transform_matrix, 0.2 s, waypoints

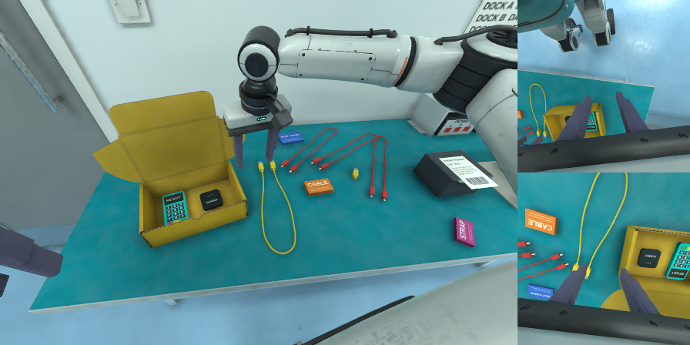R 524 -154 119, 16 0 -99, 1 100 0, 67. L 316 197 232, 5 -14 -99, 0 99 -14, 50. Base. Head -20 46. Camera 146 -28 484, 65 -24 -72, -34 -94 0
right matrix: -0.987 0.014 0.162 0.524 0.013 1.000 -0.005 -0.154 -0.162 -0.003 -0.987 0.119; gripper: 0.067
left matrix: -0.999 0.000 0.055 0.316 -0.008 0.990 -0.141 0.197 -0.054 -0.141 -0.988 0.232; gripper: 0.050
base: 0.000 0.000 0.000
head: -0.350 0.804

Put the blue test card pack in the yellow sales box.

right matrix: -0.974 0.023 0.224 0.533 0.021 1.000 -0.012 -0.205 -0.224 -0.007 -0.975 0.120
left matrix: -0.999 0.000 0.055 0.316 -0.008 0.990 -0.140 0.197 -0.054 -0.140 -0.989 0.232
